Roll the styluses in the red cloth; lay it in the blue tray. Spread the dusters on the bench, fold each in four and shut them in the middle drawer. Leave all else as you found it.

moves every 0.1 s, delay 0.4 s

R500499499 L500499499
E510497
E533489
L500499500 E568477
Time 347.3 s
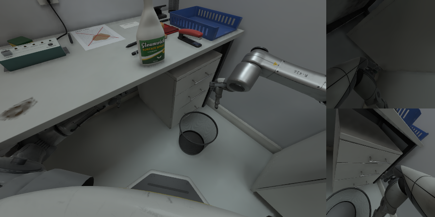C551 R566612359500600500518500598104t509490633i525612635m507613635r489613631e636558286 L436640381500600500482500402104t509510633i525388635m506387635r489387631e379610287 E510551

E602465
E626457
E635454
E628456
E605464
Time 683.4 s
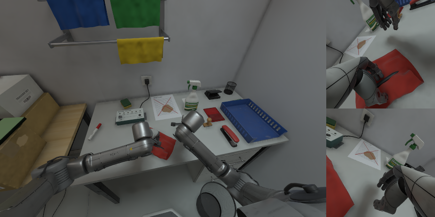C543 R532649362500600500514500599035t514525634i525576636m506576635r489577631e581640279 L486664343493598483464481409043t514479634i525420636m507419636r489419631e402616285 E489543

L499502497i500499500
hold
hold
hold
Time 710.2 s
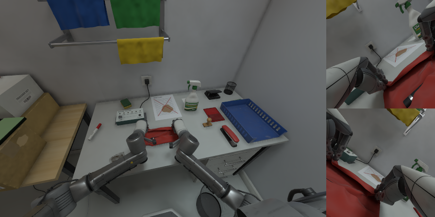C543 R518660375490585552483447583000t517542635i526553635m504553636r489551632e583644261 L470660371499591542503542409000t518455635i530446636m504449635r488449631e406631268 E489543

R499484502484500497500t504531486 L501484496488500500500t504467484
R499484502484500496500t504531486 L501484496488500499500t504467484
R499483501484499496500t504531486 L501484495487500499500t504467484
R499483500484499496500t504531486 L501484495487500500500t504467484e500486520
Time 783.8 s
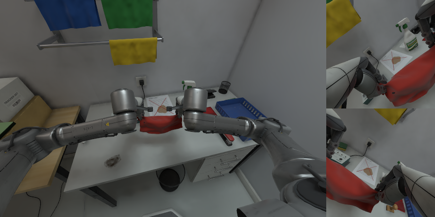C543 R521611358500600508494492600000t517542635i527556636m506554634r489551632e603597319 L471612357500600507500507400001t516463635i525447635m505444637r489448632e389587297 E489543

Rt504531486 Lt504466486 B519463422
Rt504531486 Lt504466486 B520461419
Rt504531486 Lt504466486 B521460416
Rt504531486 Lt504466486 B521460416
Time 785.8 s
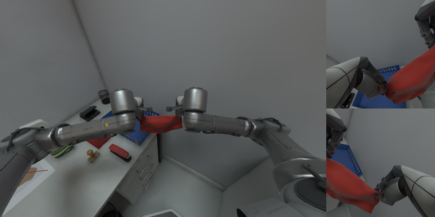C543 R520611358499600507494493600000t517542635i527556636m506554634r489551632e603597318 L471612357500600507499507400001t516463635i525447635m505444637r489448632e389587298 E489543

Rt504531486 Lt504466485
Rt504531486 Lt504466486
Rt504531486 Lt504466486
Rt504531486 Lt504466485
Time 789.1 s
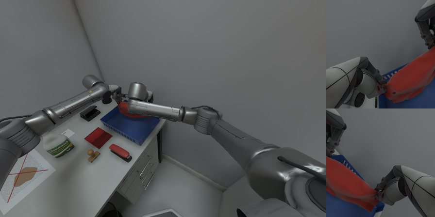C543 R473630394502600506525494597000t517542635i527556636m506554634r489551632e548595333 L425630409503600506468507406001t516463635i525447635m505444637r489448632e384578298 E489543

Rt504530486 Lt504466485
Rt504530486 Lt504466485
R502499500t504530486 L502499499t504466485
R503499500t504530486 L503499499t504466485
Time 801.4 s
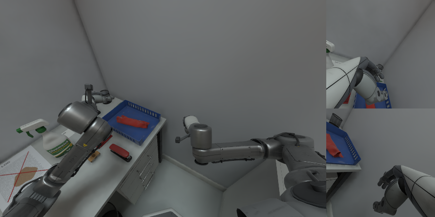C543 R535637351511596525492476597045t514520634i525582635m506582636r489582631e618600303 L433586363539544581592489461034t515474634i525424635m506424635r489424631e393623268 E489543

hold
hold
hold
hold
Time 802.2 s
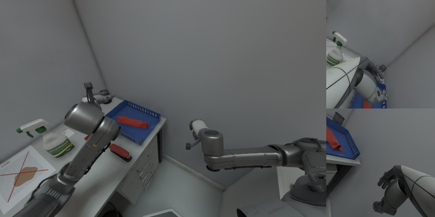C543 R543640349511596527489475596045t514520634i525582635m506582636r489582631e628596294 L435583360533537587594479473034t515474634i525424635m506424635r489424631e403627272 E489543

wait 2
B499501502
B498503510
B495507521
R498498498501500499500 B493511532
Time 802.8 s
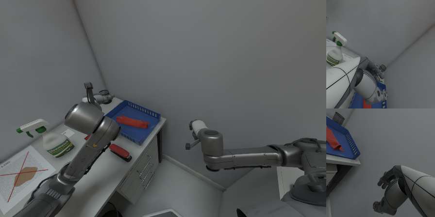C543 R543640349510596527489475596045t514520634i525582635m506582636r489582631e628596294 L435583360533537587594479473034t515474634i525424635m506424635r489424631e403627272 E489543

B490515542
B487518552
R499499499 B484520561
B483523569
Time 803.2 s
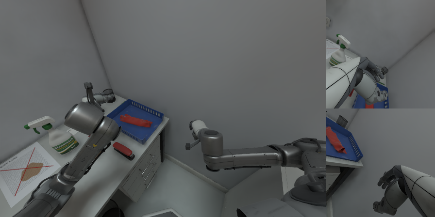C543 R543640348510596526489475596045t514520634i525582635m506582636r489582631e628596293 L434583360533537587594479473034t515474634i525424635m506424635r489424631e403626273 E489543

B481525575
B480526580
B479527584
B479527585
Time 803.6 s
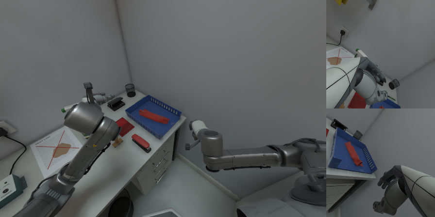C543 R543640348511596527489474596045t514520634i525582635m506582636r489582631e630596292 L434583360533537587594479473034t515474634i525424635m506424635r489424631e405627275 E489543

B478528584
B479527583
B480526580
B481524575
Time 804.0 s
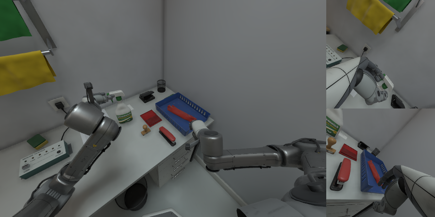C543 R543640348511596527489474596045t514520634i525582635m506582636r489582631e631596292 L435583360533537587594479473034t515474634i525424635m506424635r489424631e406627276 E489543

B483523568
B485521561
B487518552
B490514542
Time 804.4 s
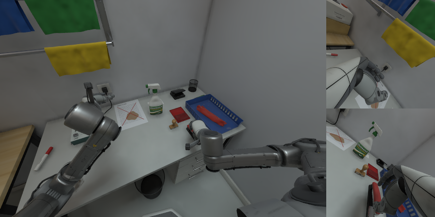C543 R543640349511596527489474596045t514520634i525582635m506582636r489582631e631596292 L435583360533537587594479473034t515474634i525424635m506424635r489424631e406627276 E489543

B493510532
B495506520
hold
hold
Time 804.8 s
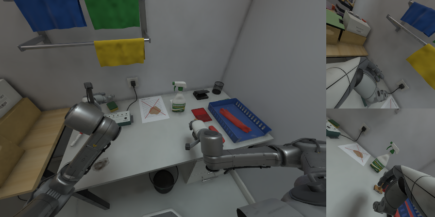C543 R543640349511596527489474596045t514520634i525582635m506582636r489582631e630596293 L435583361533537587594479473034t515474634i525424635m506424635r489424631e405627274 E489543

hold
hold
hold
hold
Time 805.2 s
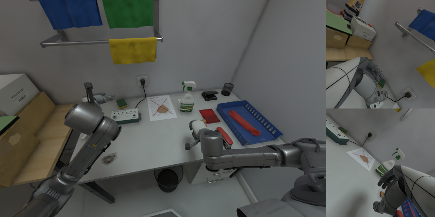C543 R543640349511596527489474596045t514520634i525582635m506582636r489582631e628597295 L435583361533537587594479473034t515474634i525424635m506424635r489424631e403627272 E489543

R513505484502500498500
R528511469503500497500
R536514460504499496500e527488461
R536514460504499496500e526483463
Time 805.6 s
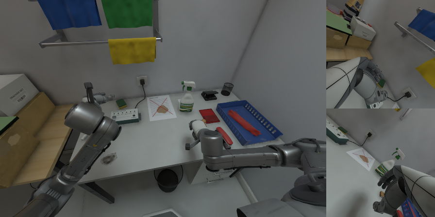C543 R543640349511596527489474596045t514520634i525582635m506582636r489582631e627596294 L435583360533537587594479473034t515474634i525424635m506424635r489424631e403627272 E489543

R534515461504500496500e523483464
R534516462504500496500e521482465
R535516461504500495500e519480467
R535515461504500495500
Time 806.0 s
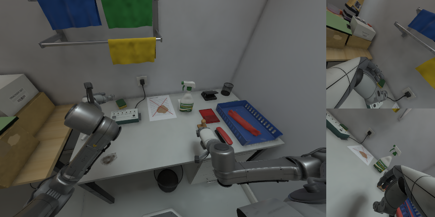C543 R554644337515594532487470595045t514520634i525582635m506582636r489582631e634594284 L435583360533537587594479473034t515474634i525424635m506424635r489424631e402627272 E489543

R535514461504500496500
R533516463504500496500
R527525474504501495500
R520535486505503493500e496520489
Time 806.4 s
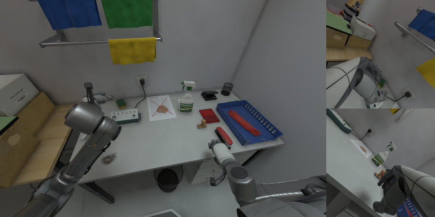C543 R568650322520591537485465593045t514520634i525582635m506582636r489582631e644586270 L435583361533537587594479473034t515474634i525424635m506424635r489424631e402627272 E489543

R516540493506504493500e490531493
R515541493506504493500e488533491
R516540493506504494500e487531490
R516540492507505494500e486532490
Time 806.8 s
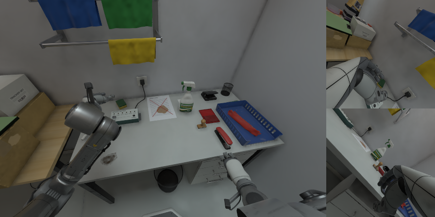C543 R581659310526587543483460590045t514520634i525582635m506582636r489582631e648581259 L435583361533537587594479473034t515474634i525424635m506424635r489424631e402627272 E489543

R515540493507504493500
R514541493506504493500
R515540494506504493500
R514537493506504494500
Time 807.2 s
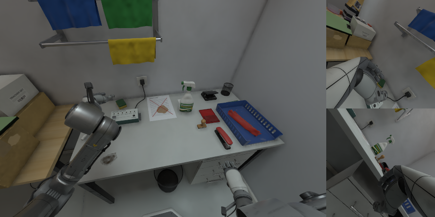C543 R588676308536580549484453587045t514520634i525582635m506582636r489582631e644593255 L435583361533537587594479473034t515474634i525424635m506424635r489424631e402627272 E489543

R509523495
R503508497
hold
hold
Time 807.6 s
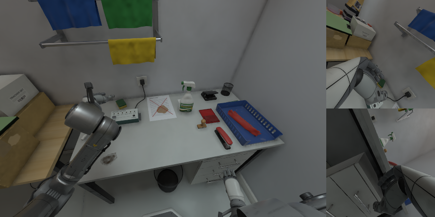C543 R595692306546570554484446583045t514520634i525582635m506582636r489582631e637606250 L435583361533537587594479473034t515474634i525424635m506424635r489424631e402627272 E489543

R500499500 L499500499
R500503500e500504504 L499503499e500504500
R500509500e500511504 L499509499e500510501
R499517499e500519502 L499517499e500518501
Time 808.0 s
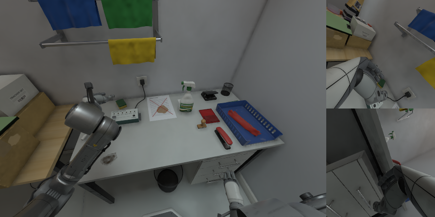C543 R597696305548569555484445582045t514520634i525582635m506582636r489582631e634611249 L435583361533537587594479473034t515474634i525424635m506424635r489424631e402627272 E489543

R499523499e499524500 L499523499e500523499
R499528499e497527500 L499528498e500526495
R500525499e498525500 L500526498e500525496
R499523499e498524500 L500524499e500524498
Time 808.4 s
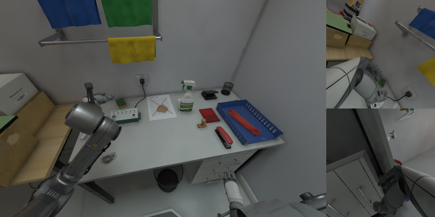C543 R597697305548569555484445582045t514520634i525582635m506582636r489582631e634610250 L434583361533537587594479473034t515474634i525424635m506424635r489424631e402626272 E489543

R500521499e499522500 L499521499e500522500
R499521499e499522500 L499521499e500522500
R500519499e500521500 L499519499e500521501
R499519500e500521500 L499520499e500521501
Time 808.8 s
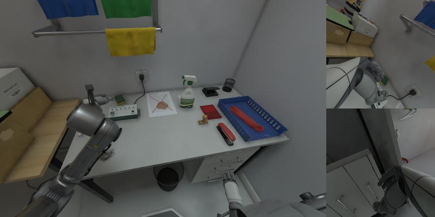C543 R597698305548569555484445582045t514520634i525582635m506582636r489582631e633611249 L435585361533537587594479473034t515474634i525424635m506424635r489424631e402626271 E489543

R500520500e500522501 L499520499e500521501
R500520499e500522501 L499521499e500522501
R500517499e501520501 L500517499e500520503
R499512499e502517501 L500512498e500516506
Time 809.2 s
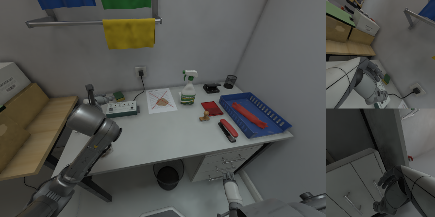C543 R597698305548569555484445582045t514520634i525582635m506582636r489582631e633611249 L435585361533537587594479473034t515474634i525424635m506424635r489424631e402627271 E489543

R499505500 L499505498
hold
L499499499
hold
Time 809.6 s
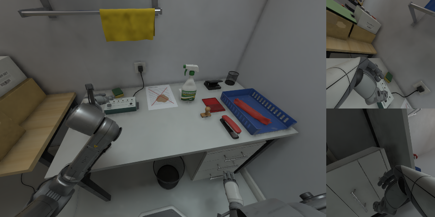C543 R597697305548569555484446582045t514520634i525582635m506582636r489582631e633610249 L435584361533537587594479473034t515474634i525424635m506424635r489424631e402626271 E489543

R500500499
R501502501t500502500i500498500m500498500r500499500
R507514512503501499500t501505500i500495500m500495500r500495500
R513527524505502499500i500495500m500495500
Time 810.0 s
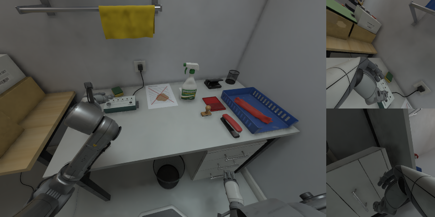C543 R597696305548569555484446582045t514520634i525582635m506582636r489582631e634611250 L434583361533537587594479473034t515474634i525424635m506424635r489424631e402627272 E489543

R517534530506502499500t501504500i500495500m500495500r500495500
R518535531506502499500t501503500i500495500m500495500r500495500
R518534531506501499500t500503500
R518533530505501499500t500500501i500499500m500499500
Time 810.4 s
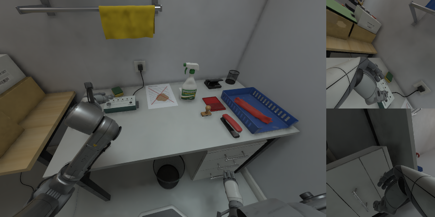C543 R599700309549567556484444581039t514523634i525578635m506579636r489579631e633612250 L435583361533537587594479473034t515474634i525424635m506424635r489424631e402627273 E489543

R516526525t500504499i500497499m500498499
R513520519t500501500i500499500m500499500
R513515515t500502500
R512513514500501500500t500504500i500498500m500499500
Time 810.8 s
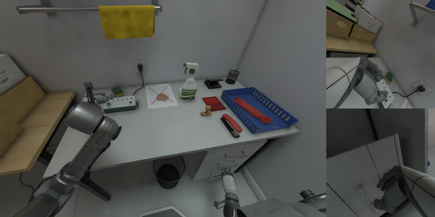C543 R606715322551561561485436576030t515527634i525573635m506573636r489573631e623622254 L434583361533537587594479473034t515474634i525424635m506424635r489424631e402627272 E489543

R508508509t500501500i500501500m501500500
Rt500499500
Rm500501500
hold
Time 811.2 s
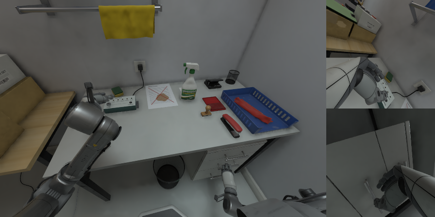C543 R612723330551560562485435575027t515529634i525572635m506572635r489573631e614629259 L435583361533537587594479473034t515474634i525424635m506424635r489424631e402627272 E489543

hold
R501501501
R502502502
R502503503
R503502503
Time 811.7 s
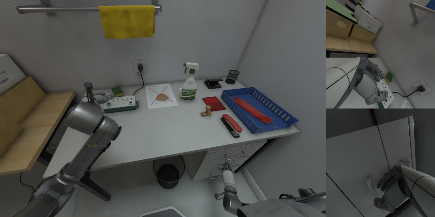C543 R614725332552560561486435575028t515529634i525573635m507573635r489573631e612630260 L435583361533537587594479473034t515474634i525424635m506424635r489424631e402627272 E489543

R503502503
R503503503
R502503503
R502503503
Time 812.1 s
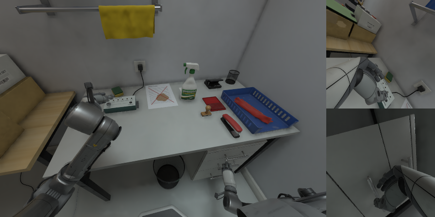C543 R614726332552560561486435575028t515528634i525573635m506573635r489573631e611631260 L435583361533537587594479473034t515474634i525424635m506424635r489424631e402627272 E489543

R503502503
R503502504
R503502504
R502503503
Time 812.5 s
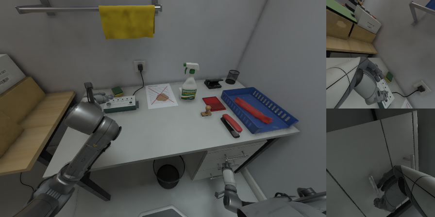C543 R616727334552560561486435575028t515528634i525573635m506573635r489573631e609632261 L435583361533537587594479473034t515474634i525424635m506424635r489424631e402627272 E489543

R502502502
hold
hold
R500499500
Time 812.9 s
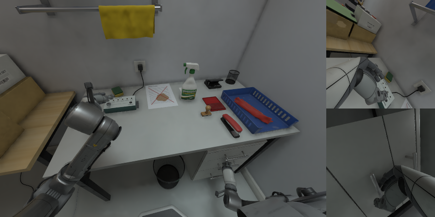C543 R617729336552560561486435575028t515528634i525573635m506573635r489573631e607633262 L435583361533537587594479473034t515474634i525424635m506424635r489424631e402627272 E489543

hold
hold
hold
hold
hold
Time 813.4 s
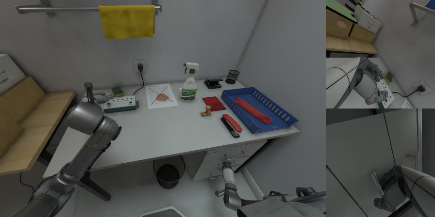C543 R618730336552560561486436575028t515528634i525573635m506573635r489573631e605634263 L435583361533537587594479473034t515474634i525424635m506424635r489424631e402627272 E489543

R499499500
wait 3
Rt500502500i500498500m500498500r500498500
Rt501505500i500495500m500495500r500496500
Rr500496500
Rt501504500i500495500m500495500r500496500
Rt501503500i500495500m500495500r500496500
Rt501503500i500495500m500495500r500496500
Rt501503500i500495500m500495500r500495500
Rt501504500i500495500m500495500r500495500
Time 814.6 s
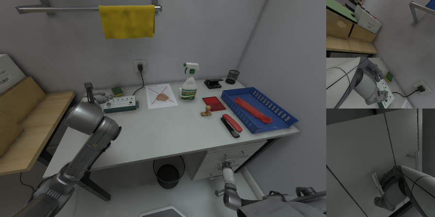C543 R617730336552560561486436575020t516532634i525569635m506569635r489570631e605634263 L435583361533537587594479473034t515474634i525424635m506424635r489424631e402627272 E489543

Ri500495500m500499500r500495500
R500499499t501503500i500494500m500500499r500495500
Rt501503500i500495500r500495500
Rt501503500r500495500
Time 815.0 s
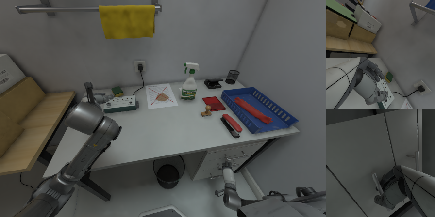C543 R617730336552560561486436575011t516536634i525563636m506564636r489565631e605634263 L435583361533537587594479473034t515474634i525424635m506424635r489424631e402627272 E489543

Rt501503501r500501500
Rt501504500
Rt501507497i498493497m500498499r500497499
Rt502517493i497487495m500494498r500496498
